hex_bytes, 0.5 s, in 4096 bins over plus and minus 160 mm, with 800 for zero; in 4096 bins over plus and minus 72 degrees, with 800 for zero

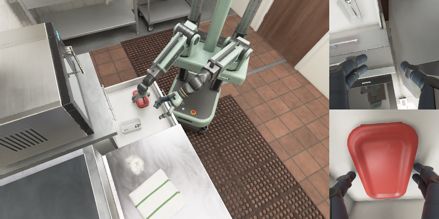R -133 1218 815, -13 95 29, -91 0 -41, 113, tips 0 -66 145, 12 65 147, -12 65 147. L 11 855 488, -74 56 -36, 30 -21 -93, 65, tips 0 42 146, 12 -41 147, -12 -41 147. Camera 1239, 4 86 50, 100 -5 0

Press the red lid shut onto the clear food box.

80080080080080080019780080080080080080080080080068BB8A33474C7F88377A3800800800800800800800800800
